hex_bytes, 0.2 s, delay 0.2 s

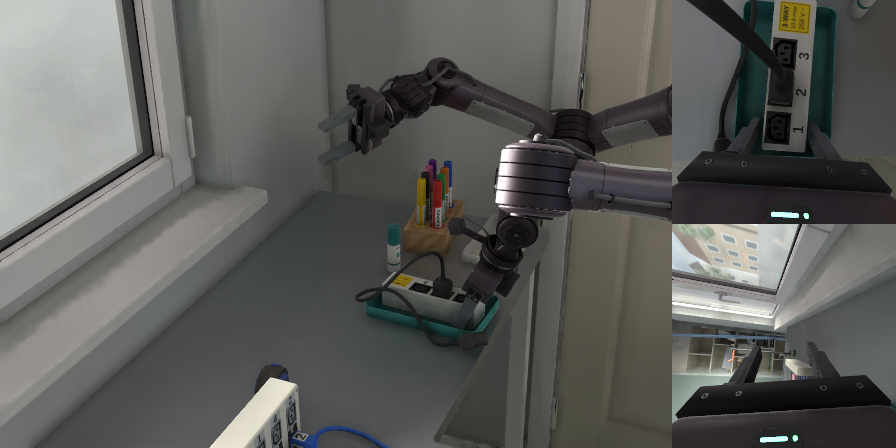R -41 620 1534, -75 16 -64, -6 95 30, 64. L 199 887 1390, -33 92 20, 50 -1 87, 68. Camera 1690, -2 45 89, 100 4 0

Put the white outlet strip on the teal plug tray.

80080080080080080069F82180476C800800800624
